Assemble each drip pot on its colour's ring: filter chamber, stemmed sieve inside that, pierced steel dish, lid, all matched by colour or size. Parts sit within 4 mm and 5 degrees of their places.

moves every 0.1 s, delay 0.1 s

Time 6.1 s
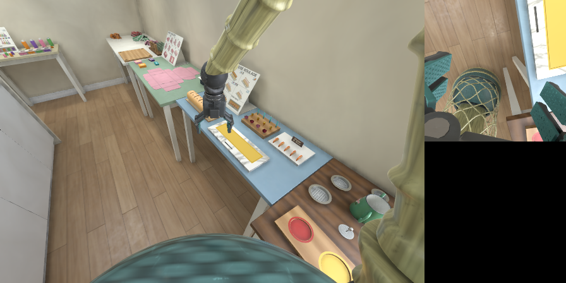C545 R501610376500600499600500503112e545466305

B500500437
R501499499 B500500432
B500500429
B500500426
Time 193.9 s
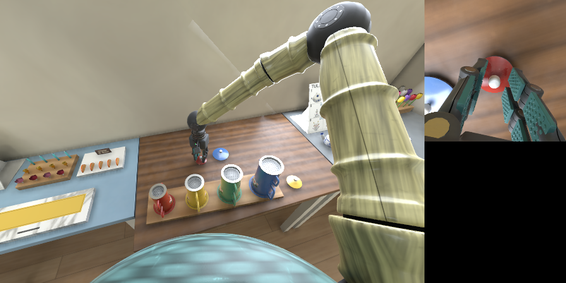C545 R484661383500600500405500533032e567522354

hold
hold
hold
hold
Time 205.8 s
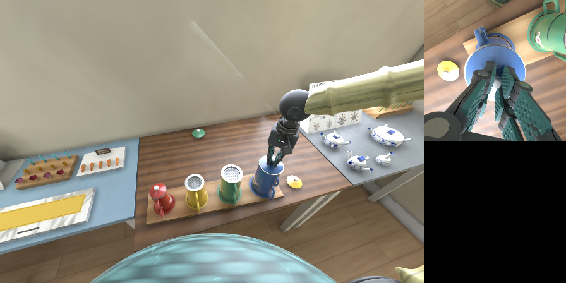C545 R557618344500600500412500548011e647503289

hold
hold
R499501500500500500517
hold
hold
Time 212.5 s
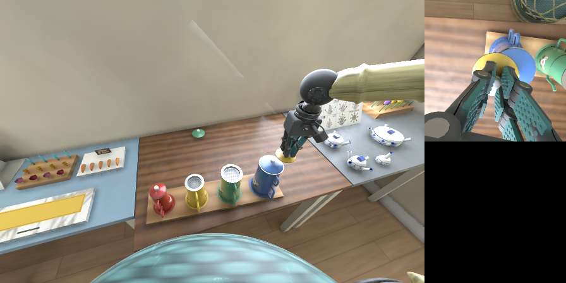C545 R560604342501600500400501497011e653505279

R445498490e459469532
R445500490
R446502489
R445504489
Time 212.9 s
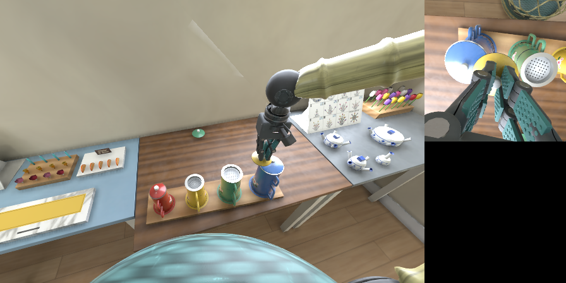C545 R537604338501600501400501498011e633491293

R445507490e449481534
R446512490e447486535
R447518490
R447521490
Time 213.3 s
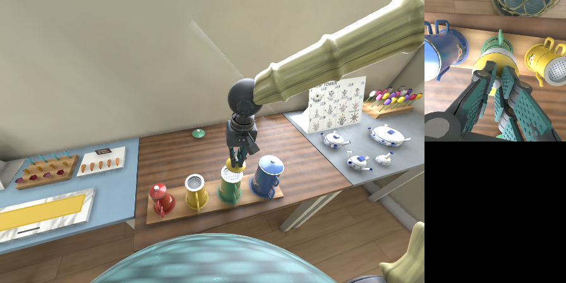C545 R514609334501600501400501498011e609483308

R447521490
R449521490
R451521490e441502526
R458518491
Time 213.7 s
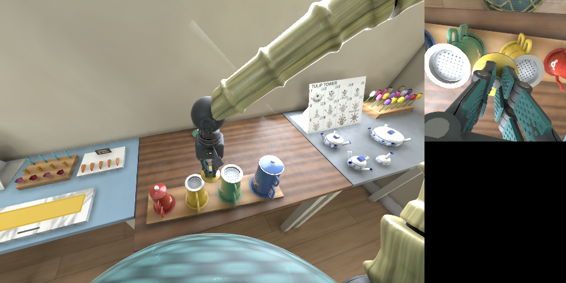C545 R492618330501600500400501498011e581481320

R467515493
R479509496
R490504498
R497501499
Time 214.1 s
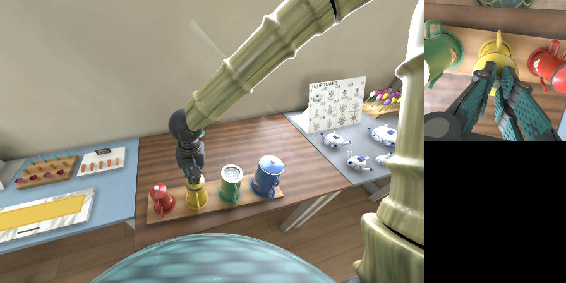C545 R482622328500600500400500498011e569481324

hold
hold
hold
R500502503
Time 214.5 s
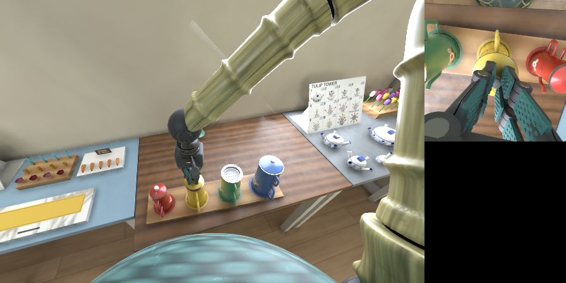C545 R482622328500600500400500498011e569481324

R500505506
R500509505
R499511502
R499509500
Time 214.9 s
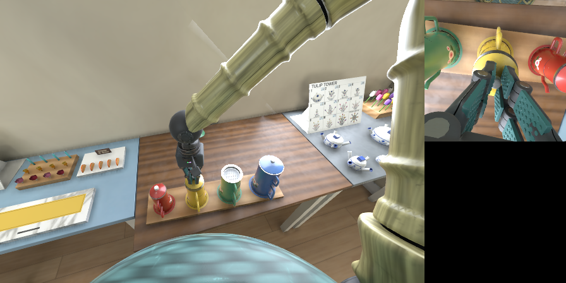C545 R482626329500600500400500498011e567483326

R500505499
R500502500
R500501500
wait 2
R500501500500500500517
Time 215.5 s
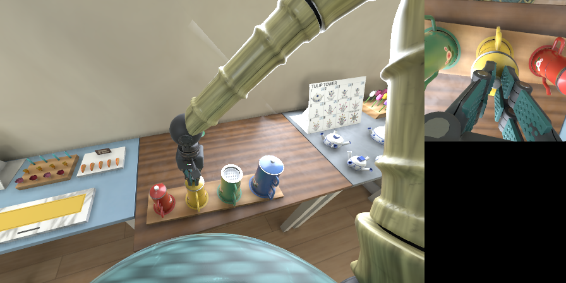C545 R482627329500600500400500498011e566483327

hold
hold
hold
hold
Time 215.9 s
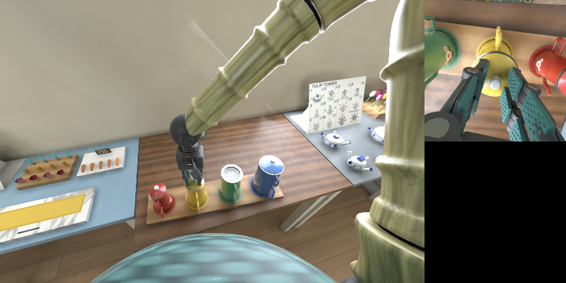C545 R482627329500600500400500498028e566484327

hold
R500496500
R500491501500501500500
R500486506500502500500
R499484514500504500528
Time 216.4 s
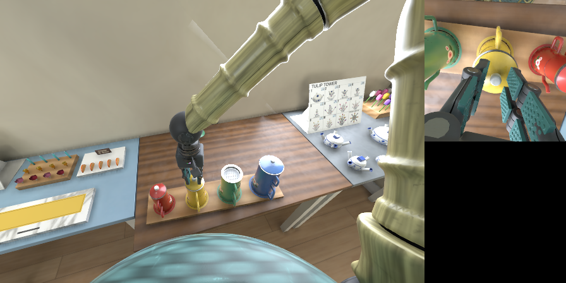C545 R482623331500600500400500499028e568482326

R498489526500508500500
R498495536500512500500e506507506
R498499544500515500500e503510510
R499502549500516500500e498511511
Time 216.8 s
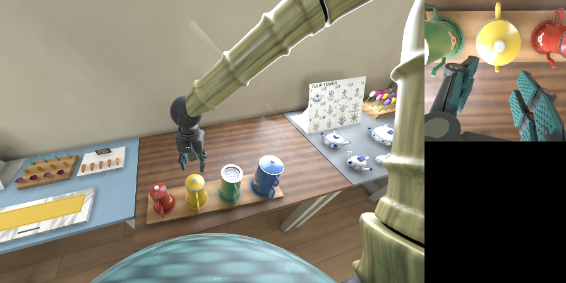C545 R481620346500600500401500517056e571485328

R498505552500517500500e494511512
R498508552501517500500e490513513
R498513551501517500500e488515515
R498518550501516500500e485518517
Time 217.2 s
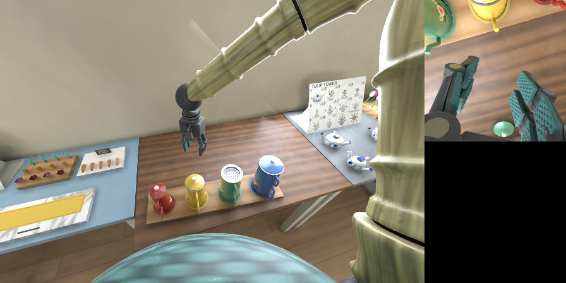C545 R481624368500600499409500541056e568492334

R497521549501516500500e483520518
R497522548501516500500e483522519
R497523548501516500500e483523519
R498523548501516500500e483525518
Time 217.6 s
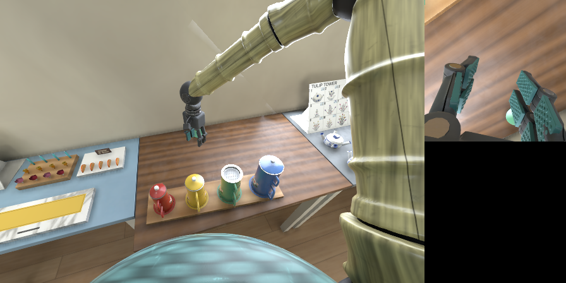C545 R480634390500600499422501562056e562502343

R498523549501516500500e483527518
R498522549501515500500e483528518
R497522548501516500500e483529517
R497523548502516500500e482531516
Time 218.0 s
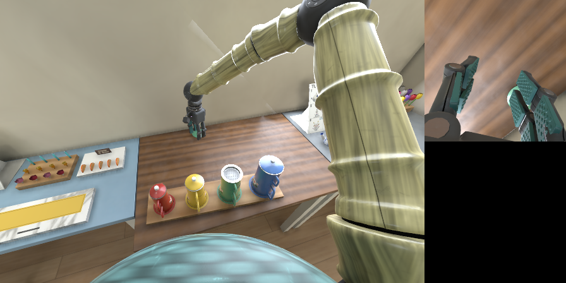C545 R479643412500600499439501580056e555515351

R497523548502515500500e482533516
R497521546501515500500
R498518538501513500500
R498514529501510500500
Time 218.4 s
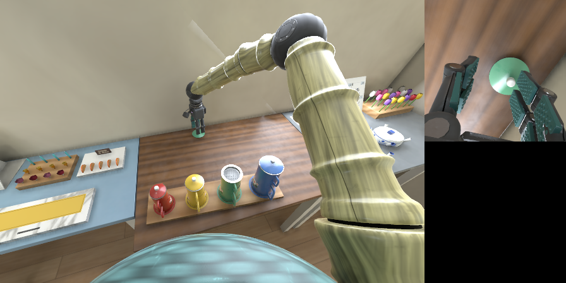C545 R479653431500600499459501591056e547530358

R498507517502506500500
R499503508
R499501502
R499501500500500500500
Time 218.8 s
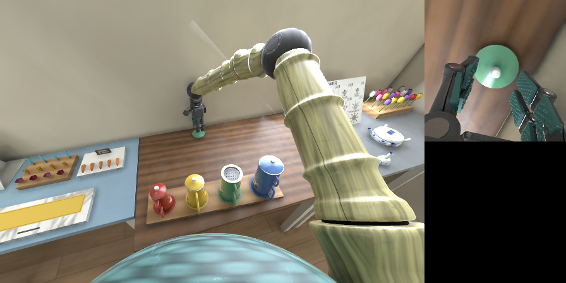C545 R479655437500600500464500593056e545534359

hold
hold
R499502499501500500476
R498505498
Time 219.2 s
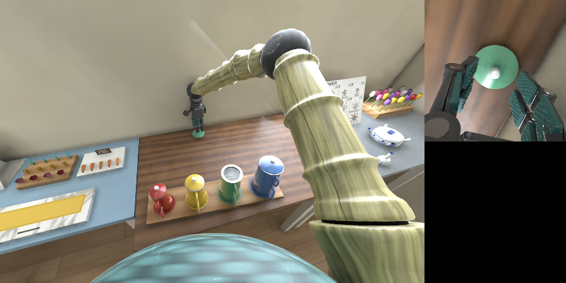C545 R478656437500600500464500593056e545534359

R498510498
R499514499
R500513500
R500507500
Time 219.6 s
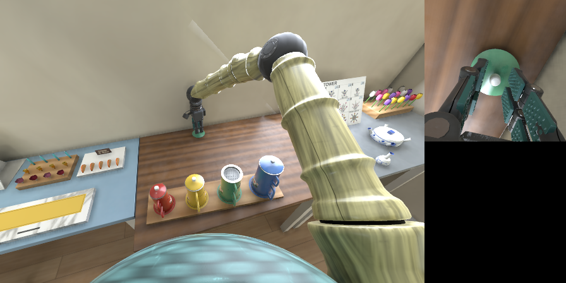C545 R478661436500600500464500593032e543537360

R500502500
hold
R500500500500500500468
hold
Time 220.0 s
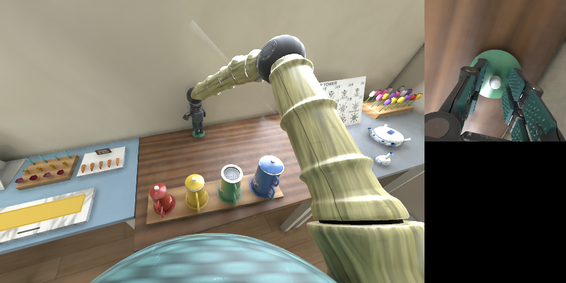C545 R478662436500600500464500593032e543537360

hold
hold
hold
hold
hold
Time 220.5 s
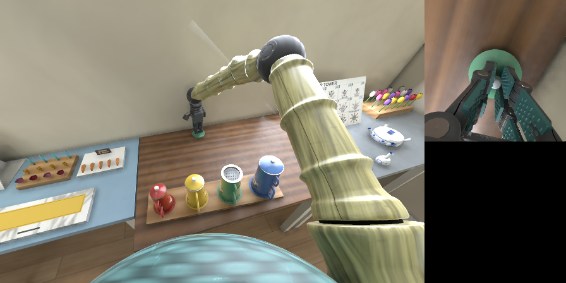C545 R478662436500600500464500593011e543537360

hold
R500497499
R500493498
R502483494500499500500
R505473489
R508465480500498500500e518468489
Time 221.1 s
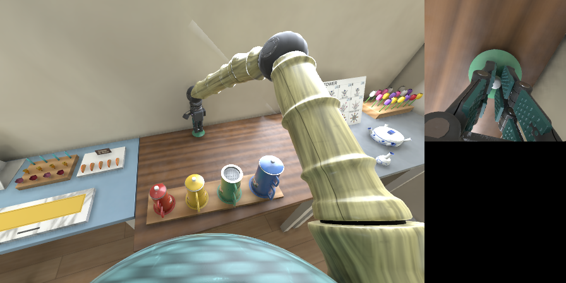C545 R479657434500600501463499593011e546531358

R511462472499497500500
R513462467499497500500
R513463465499497500500
R514465464499496500500
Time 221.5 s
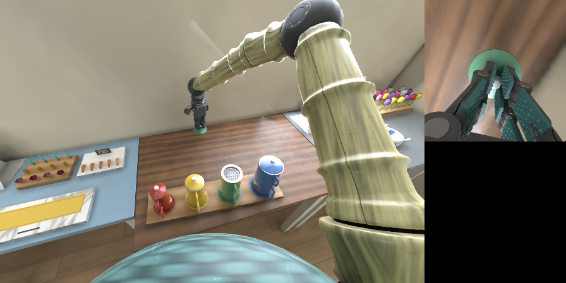C545 R483640422500600501459499591011e555513350

R514466463499496500500
R515466462499496500500
R515467462499496499500
R515472460499496499500e525472475
